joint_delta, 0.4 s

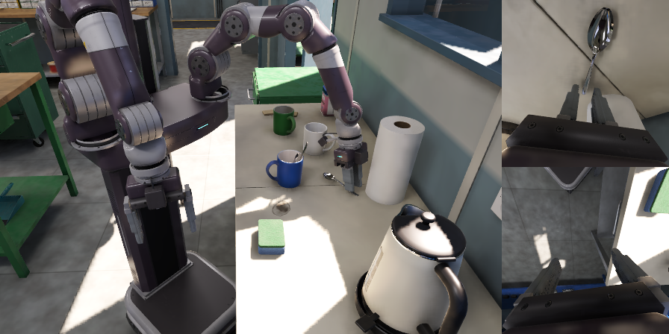R joints 8 -5 49 102 0 26 26, 393 -235 160, 13 -2 -99, 55 84 6, 94. L joints 20 43 29 80 30 15 -57, 522 325 29, 27 -4 -96, 15 99 0, 26. Torso joints 794. Camera 862 -491 641, -57 61 -55, 74 68 -1

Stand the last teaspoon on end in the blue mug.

R500501500499499501501500 L500516516478524489475500
